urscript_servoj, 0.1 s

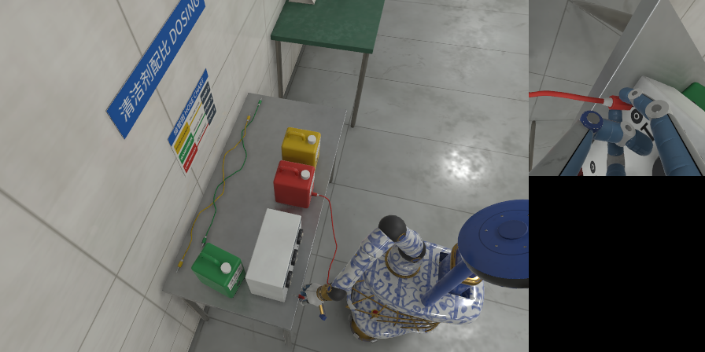R joints -25 22 26 117 -59 37 93, 458 291 864, 50 0 -86, 86 1 50, 23, tips 0 29 102, 15 3 151, -13 5 150. Torso joints 425. Base. Camera 378 707 2559, 21 -48 -85, -95 -29 -8
servoj([-0.4311, 0.3754, 0.4552, 2.0355, -1.0279, 0.6440, 1.6279])
rq_move(214)
set_thumb([0.000, 0.029, 0.102])
set_index([0.015, 0.003, 0.151])
set_middle([-0.013, 0.005, 0.150])
set_torso([0.425])
set_base([0.000, 0.000, 0.0000])

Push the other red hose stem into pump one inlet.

servoj([-0.4065, 0.3813, 0.4623, 2.0216, -0.9873, 0.6494, 1.5935])
rq_move(241)
set_index([-0.001, 0.001, 0.145])
set_middle([0.002, 0.002, 0.144])
